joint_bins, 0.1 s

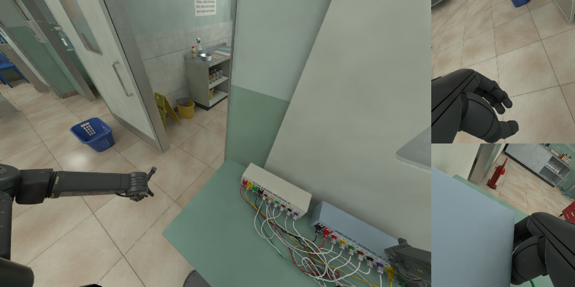R joints 19 64 -91 39 -110 41 -34, 148 -724 44, 7 -15 -99, -74 -67 5, 6, tips 8 32 103, 21 48 106, 5 52 106, -9 36 47, -18 35 43. L joints 82 57 -128 109 -135 64 -26, 430 310 173, 9 -29 -95, -25 -93 26, 17, tips 13 -24 105, 20 -54 105, 5 -54 105, -8 -33 56, -18 -33 50. Torso joints 920. Base. Camera 129 0 813, 71 0 -71, 1 -100 0

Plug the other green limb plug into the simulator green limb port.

126 131 126 133 123 123 132 17 128 128 128 128 130 128 128 130 128 128 128 128 128 128 128 128 128 128 129 128 128 128 53 128 128 128 128 128 128 128 128 128 128 128 128 128 128 128 128 128 128 128
